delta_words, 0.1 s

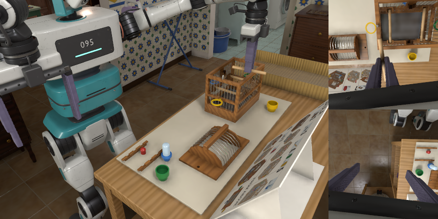R -285 351 481, 0 100 0, 74 0 67, 128. L 288 415 876, 0 100 0, 57 0 82, 10. Base. Camera 670, -3 55 83, 100 5 0

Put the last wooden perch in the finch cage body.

R right 0 L left 3 up 4 away 53 cw 2 close 10 B500500500
